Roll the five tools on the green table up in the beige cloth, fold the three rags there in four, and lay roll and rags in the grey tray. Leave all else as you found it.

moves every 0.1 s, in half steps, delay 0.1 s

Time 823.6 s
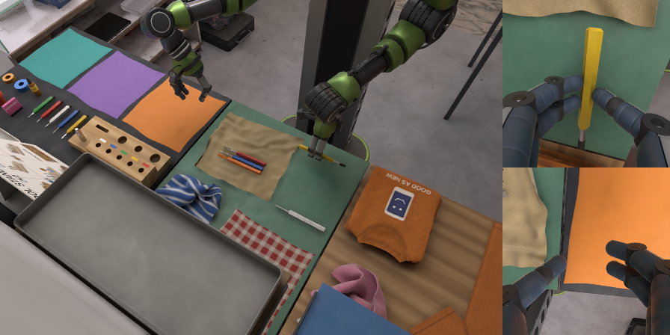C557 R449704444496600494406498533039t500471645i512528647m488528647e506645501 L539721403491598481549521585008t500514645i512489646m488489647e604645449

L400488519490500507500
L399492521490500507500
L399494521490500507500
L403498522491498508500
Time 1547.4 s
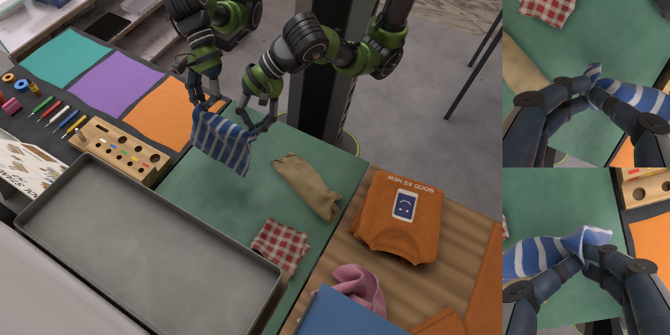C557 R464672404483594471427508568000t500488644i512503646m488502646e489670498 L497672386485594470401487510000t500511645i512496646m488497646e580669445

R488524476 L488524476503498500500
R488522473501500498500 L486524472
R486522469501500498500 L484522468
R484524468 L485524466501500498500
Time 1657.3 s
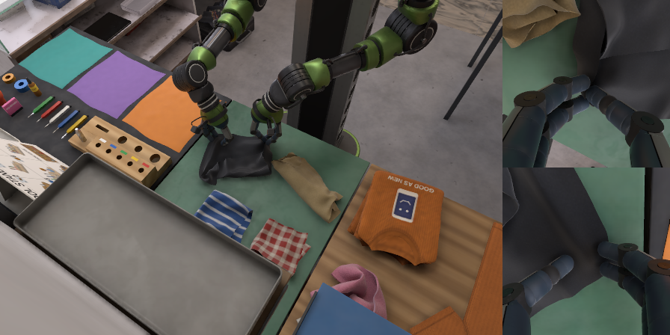C557 R467730421499600500420499561023t500480645i512519646m488519646e493660507 L505724418498600497400498498000t500508646i512495647m488497647e601659457

R504504501t500503501i500496501m500496501
R504504501t500504500i500496500m500496500
Rt500505500i500495500m500495500
R504506501t500505500i500495500m500495500
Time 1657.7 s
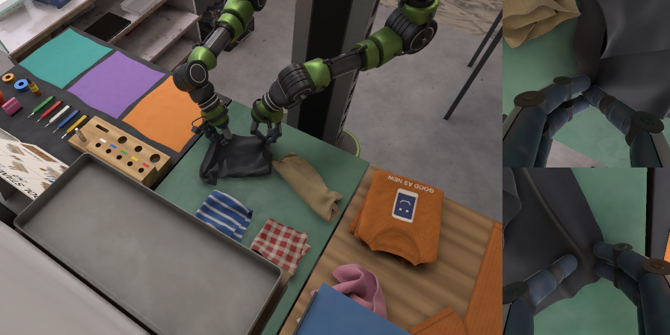C557 R468729421499600500420499561014t500483645i512514647m488515646e493660507 L505724418498600497400498498000t500508646i512495647m488497647e601659457

Rt500504500i500495500m500495500
R506504499t500504500i500495500m500495500
Rt500504500i500495500m500496500
R504504498t500504500i500495500m500496500
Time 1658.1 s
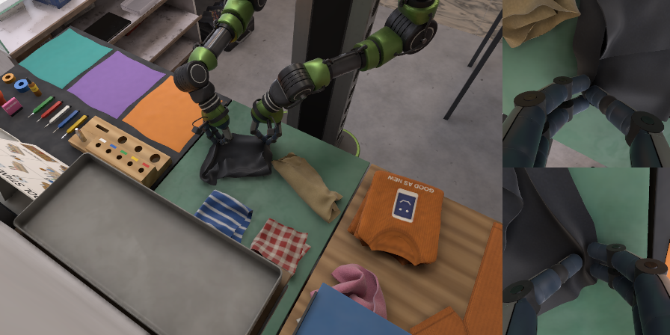C557 R468729421499600500420499561005t500488645i512509646m488510646e493660507 L505724418498600497400498498000t500508646i512495647m488497647e601659457

Rt500504500i500495500m500496500
Rt500504500i500495500m500496500
Rt500504500i500495500m500496500
Rt500504500i500495500m500496500
Rt500500499i500499500m500495500
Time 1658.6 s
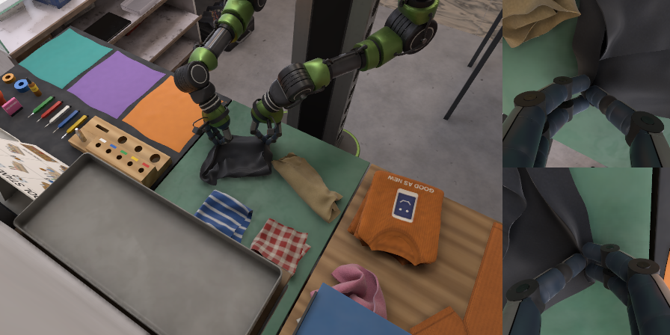C557 R468729420499600500420499561000t500491646i512505647m488505647e493660507 L505724418498600497400498498000t500508646i512495647m488497647e601659457

Rt500500499m500495500
Rt500507497i500494497m500496498
Rt500513495i500490496m500493496
R502504504t500518492i500487494m500490494 L502498501
R500494507500502500500 L501494498
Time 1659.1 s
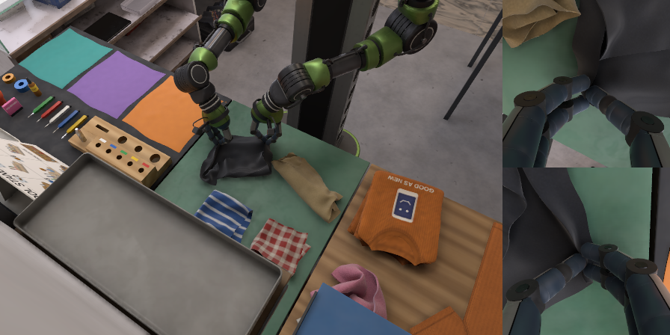C557 R468729420499600500420499561000t500492645i512503647m488503646e493660507 L505724418498600497400498498000t500508646i512495647m488497647e601659457

R499484512499504502500 L502490497498502499500
R496474512496506502500 L502486494498504499500
R496468512 L502484494498506499500
R496468512496506502500 L502484494
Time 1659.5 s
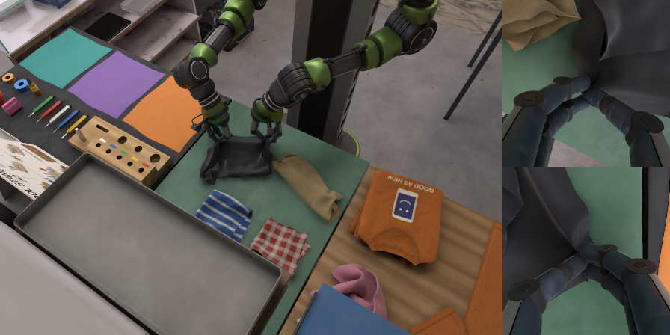C557 R468726422498600499422499563000t500492645i512503647m488503646e495660510 L505723417499600496400499500000t500508646i512495647m488497647e601659457

R496468512496506502500 L502484494497504500500
R495468514496506502500 L503486492497504500500
R495470514496504502500 L504486495
R497480510 L502490497
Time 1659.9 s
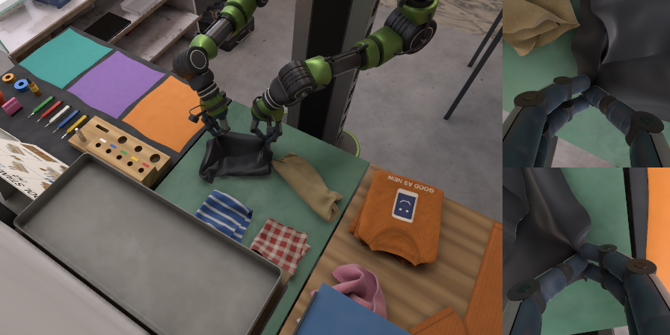C557 R467721424497600497424500565000t500492645i512503647m488503646e496660512 L505720416498600495400498502000t500508646i512495647m488497647e600659457

R499488504499502502500 L503494500500502500500
R499496502
hold
hold
